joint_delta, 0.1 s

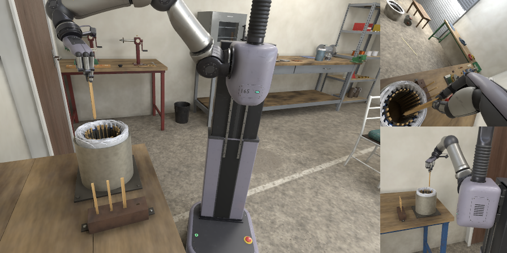R joints 154 30 -69 72 -131 97 53, 321 -511 337, 5 6 -100, 67 74 8, 0, tips 13 33 104, 14 45 106, 5 37 58, -8 33 51. Torso joints 845. Base. Camera 925 -188 498, -90 -4 -43, -7 100 6

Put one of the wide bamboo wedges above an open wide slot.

R495530495485490503474500t501507497i501493498m500500500r500500501 B500500500
